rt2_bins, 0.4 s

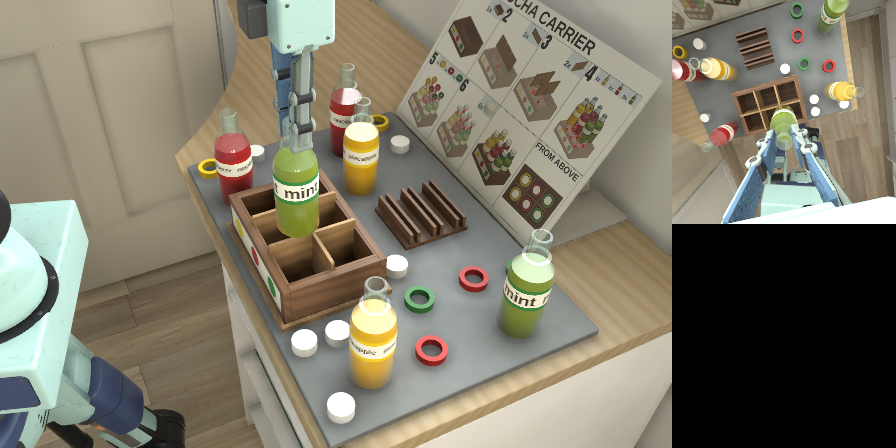R 389 105 280, -1 1 -100, 32 -95 -1, 25. Base. Camera 355 -557 738, 9 73 -68, 99 -12 0

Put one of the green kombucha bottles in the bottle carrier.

0 128 111 115 128 128 128 233 128 128 128
